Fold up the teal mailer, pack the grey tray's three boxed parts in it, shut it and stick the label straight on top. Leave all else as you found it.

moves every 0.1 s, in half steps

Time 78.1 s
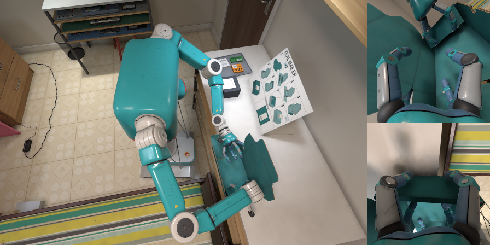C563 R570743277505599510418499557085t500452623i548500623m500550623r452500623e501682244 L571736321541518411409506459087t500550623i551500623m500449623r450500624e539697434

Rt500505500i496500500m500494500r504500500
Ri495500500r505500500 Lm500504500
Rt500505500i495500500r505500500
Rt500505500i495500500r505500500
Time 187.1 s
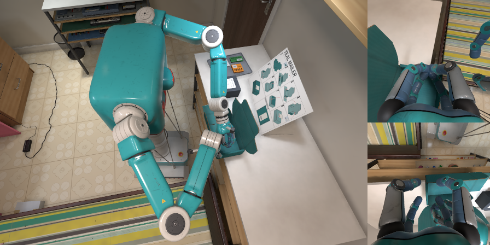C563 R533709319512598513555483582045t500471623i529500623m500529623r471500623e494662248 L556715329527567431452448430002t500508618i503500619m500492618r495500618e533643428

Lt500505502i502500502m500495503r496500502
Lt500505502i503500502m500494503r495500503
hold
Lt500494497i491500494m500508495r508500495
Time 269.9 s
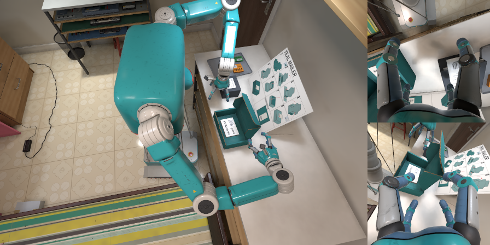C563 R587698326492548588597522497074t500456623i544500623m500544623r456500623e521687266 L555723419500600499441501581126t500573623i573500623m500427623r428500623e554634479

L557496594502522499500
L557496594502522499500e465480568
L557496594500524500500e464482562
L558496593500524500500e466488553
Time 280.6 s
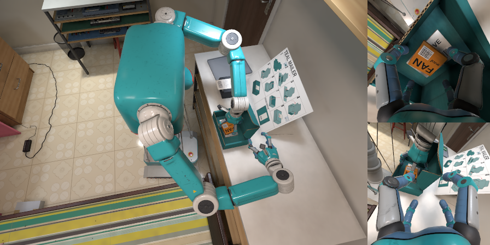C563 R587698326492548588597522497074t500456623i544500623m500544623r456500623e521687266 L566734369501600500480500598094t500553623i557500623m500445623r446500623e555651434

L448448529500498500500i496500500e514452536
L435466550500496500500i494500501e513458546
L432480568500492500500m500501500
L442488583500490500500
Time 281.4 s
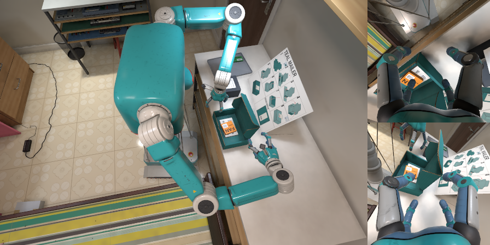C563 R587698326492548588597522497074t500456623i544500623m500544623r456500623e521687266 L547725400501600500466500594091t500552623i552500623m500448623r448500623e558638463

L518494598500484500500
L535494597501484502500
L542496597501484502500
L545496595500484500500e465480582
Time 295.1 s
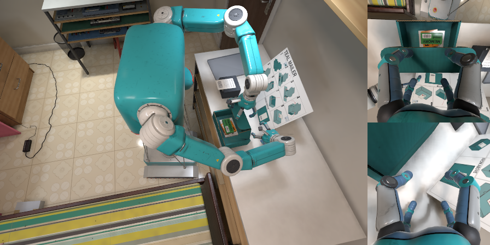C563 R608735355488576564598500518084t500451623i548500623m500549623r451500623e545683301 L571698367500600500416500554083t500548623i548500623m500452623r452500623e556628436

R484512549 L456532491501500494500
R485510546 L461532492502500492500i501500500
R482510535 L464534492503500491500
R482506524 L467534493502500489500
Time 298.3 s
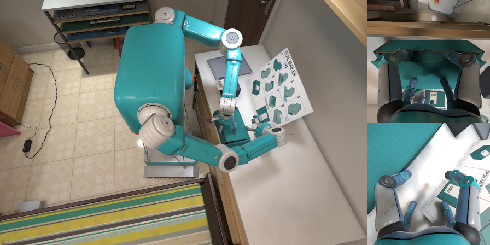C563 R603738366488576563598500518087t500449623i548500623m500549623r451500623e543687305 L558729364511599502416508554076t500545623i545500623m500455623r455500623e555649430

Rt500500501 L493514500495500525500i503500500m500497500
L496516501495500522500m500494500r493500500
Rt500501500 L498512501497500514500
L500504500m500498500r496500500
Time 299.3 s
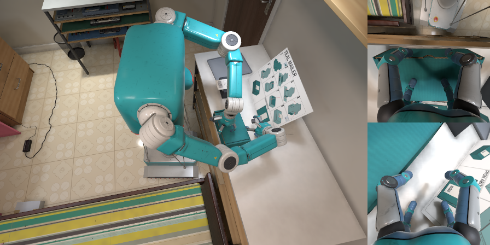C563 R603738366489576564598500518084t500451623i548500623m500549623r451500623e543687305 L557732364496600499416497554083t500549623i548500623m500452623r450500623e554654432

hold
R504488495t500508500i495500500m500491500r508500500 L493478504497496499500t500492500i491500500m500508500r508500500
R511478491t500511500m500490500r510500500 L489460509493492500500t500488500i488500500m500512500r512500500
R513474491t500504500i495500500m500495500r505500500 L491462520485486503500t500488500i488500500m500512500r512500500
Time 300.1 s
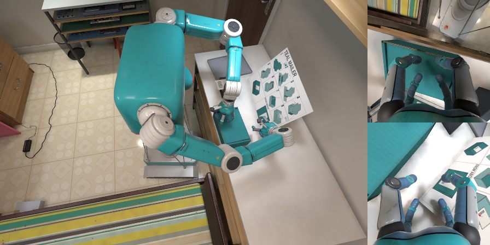C563 R607731361490578562599501516065t500461623i541500623m500539623r461500623e545683304 L555725372496597476406504534039t500525624i527500623m500473623r472500623e558653452

R505474468491508501500t500501500i498500500m500499500r501500500 L496490538473472503500t500496500i495500500m500505500r505500500
R503474465492510503500i499500500 L497492540473474503500t500498499i498500499m500502499
R504474462489510502500 L496494541474474505500t500492498i490500497m500510497r508500497
R505476463489510502500 L494494542474474505500t500499500i498500500m500503500r502500500e476518585
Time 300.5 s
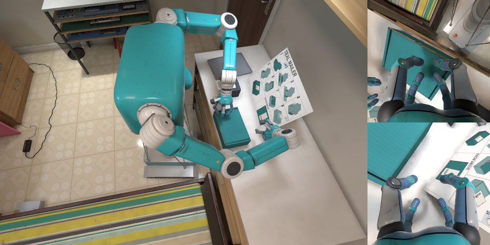C563 R609726353493582557600503508062t500462623i538500623m500538623r462500623e545682298 L554723381500590457401506513028t500520622i521500622m500479622r478500622e555657471

R503476465489510502500 L491496544473472503500t500496498i494500498m500506498r507500497
R500480471489512502500 L488500548473472503500t500503501i503500501m500498501r498500501
R496484479489512502500 L487500549472474504500m500498501r498500501
R490490485489510502500 L487500549473474503500
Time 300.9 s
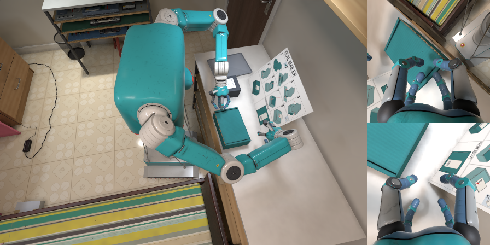C563 R609723348496586551600505499062t500462623i538500623m500538623r462500623e545680293 L552723390508580440400504492030t500522623i522500622m500478623r478500623e546663490

R488492489489510502500 L485502550474474505500i501500501
R488494489489512502500 L485502550474472505500
R486494490489512502500 L486502552473472503500
R487494492489510502500 L485502550473474503500
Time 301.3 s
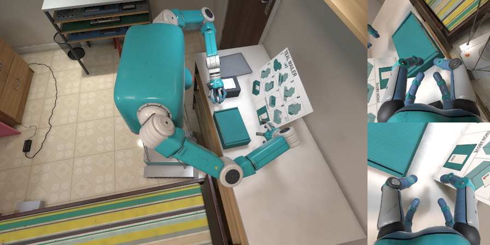C563 R607722345498590544599506491062t500462623i538500623m500538623r462500623e543680290 L550724401519567429404497471031t500522623i522500623m500478623r478500623e530671507

R487494492489510502500 L487502549473474503500
R488494489489512502500 L487502549473472503500
R488494489489512502500 L487502549473472503500
R487494492489510502500 L484502549473474503500
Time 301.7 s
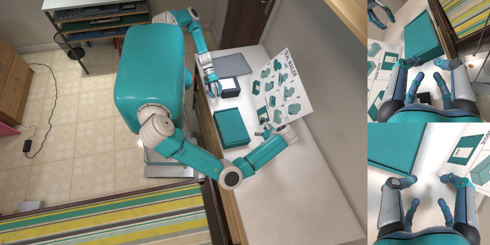C563 R604721343500593537598507482062t500462623i538500623m500538623r462500623e542680287 L547724411533553422412487454031t500522623i522500623m500478623r478500623e509677518

R487496492488510503500 L486504548473474503500
R487496492488512503500 L488506544473472503500
R489494490488512500500 L490506543473472503500
R488494489489510502500 L487506539473472503500
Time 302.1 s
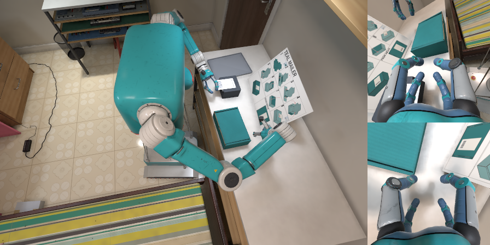C563 R602721341502596528596506473062t500462623i538500623m500538623r462500623e542680286 L545725421547538421423474442031t500522623i522500623m500478623r478500623e487683523

R487494492489510502500 L486508538473472503500
R487494492489512502500 L488510536474472505500
R489494490489512502500 L489508538474472505500
R489494490489510502500 L489508538473472503500
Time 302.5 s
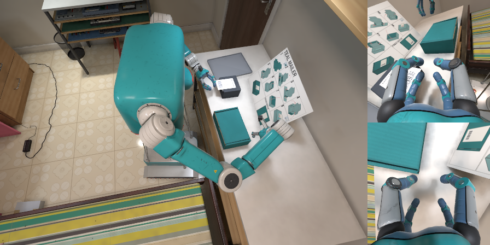C563 R600720339502598521593505465062t500462623i538500623m500538623r462500623e542679285 L543727429562525426437459434031t500522623i522500623m500478623r478500623e466688519

R489494490489510502500 L488508536473472503500
R487494492489512502500 L488510536473472503500
R489494490488512503500 L488508536473472503500
R489496490488510503500 L490508535473474503500
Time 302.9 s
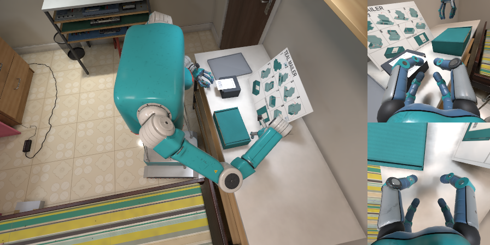C563 R598720336502599512590504456062t500462623i538500623m500538623r462500623e542679284 L541729438576513436452444432031t500522623i522500623m500478623r478500623e450691513

R487496492489510502500 L490508535473474503500
R489494490489512502500 L492508532474474505500
R489494490489512502500 L498510525476476504500e459520455
R490494492489510502500 L515514509484482501500e483530459
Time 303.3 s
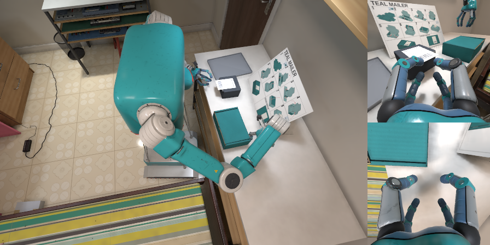C563 R595719334501600504586501449062t500462623i538500623m500538623r462500623e542678284 L541731444586504449465431436031t500522623i522500623m500478623r478500623e440694505

R490496492489510502500e503492498 L529514493491490501500e507534467
R494496494 L523508492496496501500e511524481
L508502497498498501500e505508492
hold
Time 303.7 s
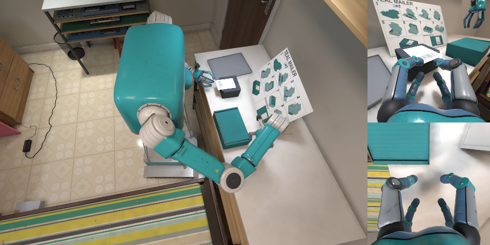C563 R594719333500600500584500446062t500462623i538500623m500538623r462500623e543677284 L545733443587503452468429437031t500522623i522500623m500478623r478500623e441699500

hold
hold
hold
R497498499
R496496501
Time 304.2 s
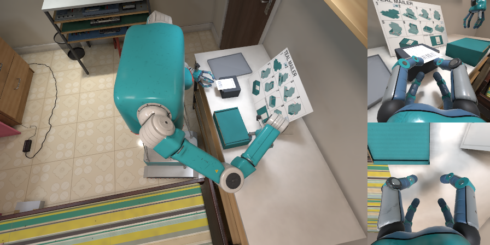C563 R594719333500600500584500446062t500462623i538500623m500538623r462500623e542677284 L545733443587503452468429437031t500522623i522500623m500478623r478500623e441699500

hold
hold
hold
L519498485
L538496470
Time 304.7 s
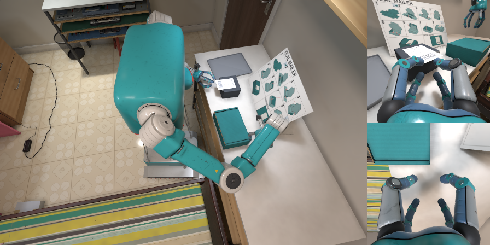C563 R594718333500600500584500446062t500462623i538500623m500538623r462500623e542677284 L546733442587503452468429437031t500522623i522500623m500478623r478500623e442700499

L544496469
L535498477
L518498488
hold
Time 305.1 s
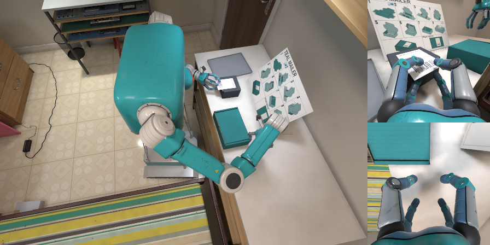C563 R594719333500600500584500446062t500462623i538500623m500538623r462500623e542677284 L554733437587503452468429437031t500522623i522500623m500478623r478500623e447705495

hold
Lt500496500i496500500m500504500r504500500
Lt500495500i495500500
Lt500495500i495500500m500505500r505500500
Lt500495500i495500500m500505500r505500500
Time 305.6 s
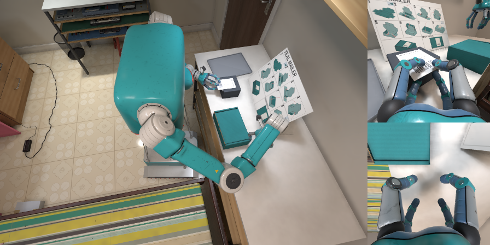C563 R594719333500600500584500446062t500462623i538500623m500538623r462500623e542677284 L554733437587503452468429437024t500518623i519500623m500481623r481500623e447705495

Lt500495500i495500500m500505500r505500500
Lt500495500i495500500m500505500r505500500
Lt500495500i495500500m500505500r505500500
L500498500t500495500i494500500m500505500r505500500
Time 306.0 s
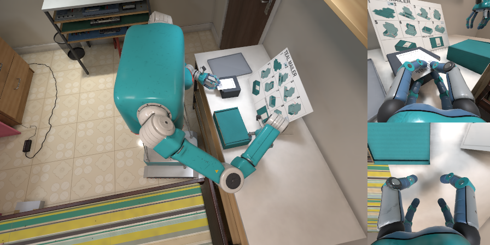C563 R594719333500600500584500446062t500462623i538500623m500538623r462500623e542677284 L554733437587503452468429437011t500512623i513500623m500487623r487500623e447705495

Lt500495500i494500500m500505500r505500500
Lt500495500i494500500m500505500r505500500
Li494500500m500506500r506500500
Lt500500499i496500499m500506499r506500499
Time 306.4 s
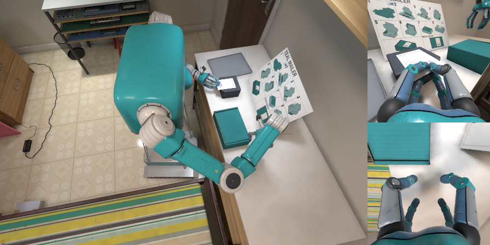C563 R594718333500600500584500446062t500462623i538500623m500538623r462500623e542677284 L554733437587503452468429437003t500508624i508500625m500491624r491500624e447705496

Lt500495497i494500496m500505497r505500497
Lt500490494i486500491m500512492r512500492
Lt500487493i483500489m500514490r515500490
Li484500491
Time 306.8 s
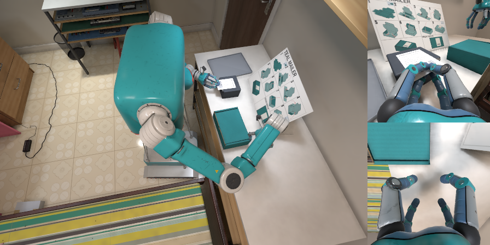C563 R594719333500600500584500446062t500462623i538500623m500538623r462500623e542677284 L554733437587503452468429437000t500507623i507500624m500493623r493500623e447705495

Lt500489494m500513492r513500492
Le507498510
Le512494518
Le517492522
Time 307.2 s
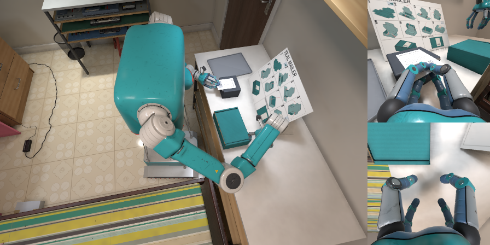C563 R594719333500600500584500446062t500462623i538500623m500538623r462500623e542677284 L554733437587503452468429437000t500506623i507500624m500493623r493500623e449705497

Le520490523
Le524488525
Le529486529
Le532486531
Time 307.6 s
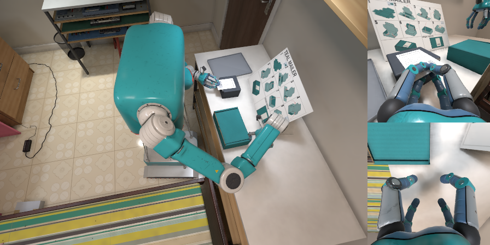C563 R594718333500600500584500446062t500462623i538500623m500538623r462500623e542677284 L554733437587503452468429437000t500506623i507500624m500493623r493500623e454702503

Le538484533
L497496499e537482531
L497482499502500503500i485501491r513501492e511486517
L496466501503500505500i485501491r513501492e477494501
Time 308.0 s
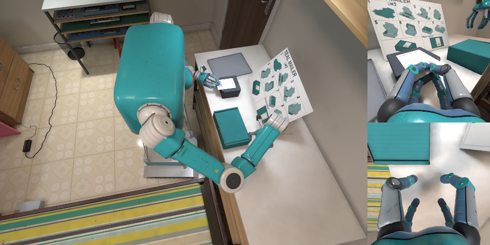C563 R594719333500600500584500446062t500462623i538500623m500538623r462500623e542677284 L554733437587504452468429437000t500506623i507500624m500493623r493500623e459699508

L494452499503500505500r513501492e453502483
L494448494503500505500r513501492e440512463
L497454478r513501492e455522453
L502464458r513501492e499520477
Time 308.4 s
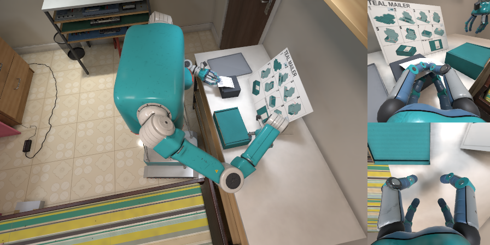C563 R594718333500600500584500446062t500462623i538500623m500538623r462500623e542677284 L553723435587509452471429435000t500506623i507500624m500493623r493500623e449701502

L504478437499498498500r513501492e546520497
L506492417e562530486
L507498405498498501500e559544462
L507500400
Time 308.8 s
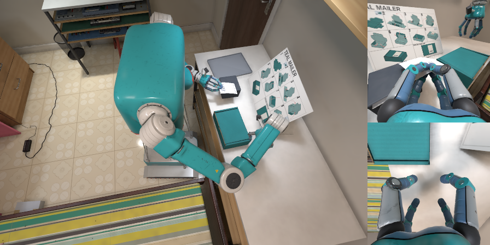C563 R594718333500600500584500446062t500462623i538500623m500538623r462500623e542677284 L554720418588508453472429436000t500506623i507500624m500493623r493500623e460708498

L505500399
L507500400500498500500
L507500400498498501500
L507498400m501513492r513501492
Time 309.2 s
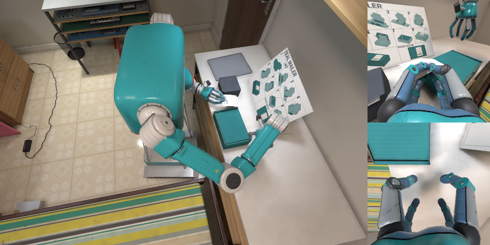C563 R594719333500600500584500446062t500462623i538500623m500538623r462500623e542677284 L556721396589508454473428436000t500506623i507500624m500493623r493500623e468717481

L507498400498498501500m501513492r513501492
L507500400m501513492r513501492
L505500399m501513493r513501493
L507498400499498498500m501513493r513502493
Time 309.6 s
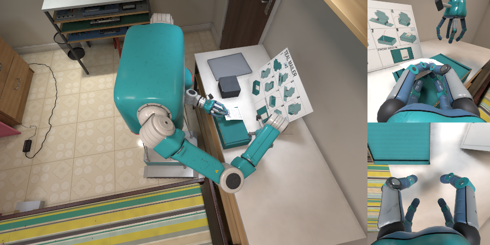C563 R594719333500600500584500446062t500462623i538500623m500538623r462500623e542677284 L558721375589508455474428436000t500506623i507500624m500493623r493500623e474722461

L503498428m501513492r513502492
L500498467498500501500m501513492r513502492
Lm501513492r513502492
Li484500490m501513492r513502492
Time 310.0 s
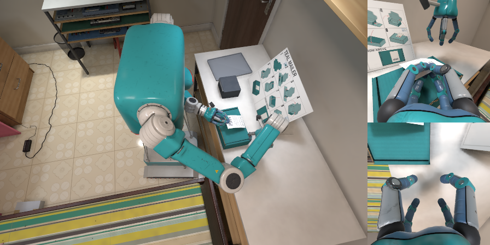C563 R594719333500600500584500446062t500462623i538500623m500538623r462500623e542677284 L559721365589507456475427436000t500506623i507500624m500493623r493500623e475722451

Lm501513492r513502492
R491500527 L501502490497500502500m501513492r513502492
R483504569e517498537 L501508476493500507500m501513492r513502492
R477508596e525494553 L502514475489500517500m501513493r513502492
